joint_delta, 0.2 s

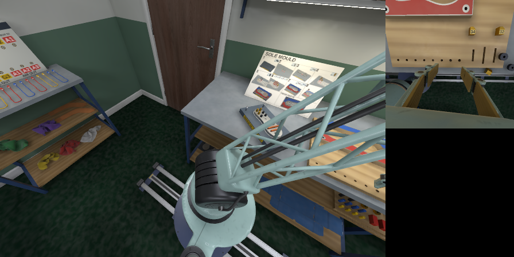R joints 147 28 112 1 41 -50, -534 -374 85, 2 0 -100, -99 13 -2, 78. Torso joints 21. Base. Camera 23 147 595, 36 -52 -77, -83 -56 0

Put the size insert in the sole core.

R527524458486506549500 B500500500
